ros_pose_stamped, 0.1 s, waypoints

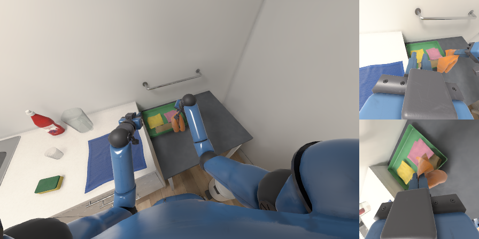R 668 -109 1005, 52 15 -84, -37 -85 -38, 6. L 561 141 1126, 88 -13 -46, -15 -99 0, 16. Base. Head -10 52. Camera 104 -13 1630, 60 -11 -79, -17 -98 0
right_pose: {position: {x: 0.6681, y: -0.1090, z: 1.0045}, orientation: {x: -0.931, y: 0.235, z: -0.241, w: 0.142}}
right_gripper: {position: 0.0061}
left_pose: {position: {x: 0.5605, y: 0.1412, z: 1.1261}, orientation: {x: 0.852, y: -0.063, z: 0.518, w: 0.038}}
left_gripper: {position: 0.0158}
base: {forward: 0.0000, left: 0.0000, turn_left: 0.000}
head: {pan: -0.176, tilt: 0.909}

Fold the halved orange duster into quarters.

right_pose: {position: {x: 0.6797, y: -0.1009, z: 1.0145}, orientation: {x: -0.910, y: 0.285, z: -0.253, w: 0.164}}
right_gripper: {position: 0.0055}
left_pose: {position: {x: 0.5612, y: 0.1414, z: 1.1268}, orientation: {x: 0.853, y: -0.064, z: 0.517, w: 0.037}}
